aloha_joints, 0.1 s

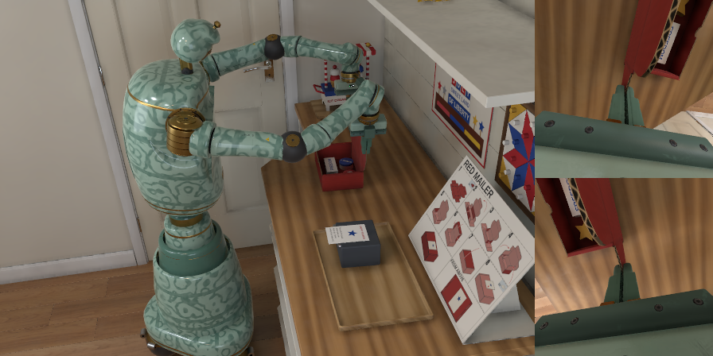R joints 88 14 -52 54 116 -133 -6, 636 -138 171, 0 16 -99, 100 -3 -1, 2. L joints 111 15 -108 51 145 -99 -28, 640 136 174, -1 -14 -99, -100 1 1, 2. Torso joints 280. Base. Camera 288 -1695 1072, 1 85 -53, 99 -6 -8
[1.943, 0.270, -1.881, 0.886, 2.533, -1.722, -0.487, 0.02, 1.537, 0.238, -0.911, 0.949, 2.023, -2.323, -0.101, 0.02, 0.280, 0.000, 0.000, 0.000]

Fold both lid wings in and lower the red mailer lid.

[1.997, 0.359, -1.926, 1.113, 2.430, -1.554, -0.270, 0.00, 1.491, 0.320, -0.932, 1.161, 1.994, -2.260, 0.137, 0.00, 0.280, 0.000, 0.000, 0.000]
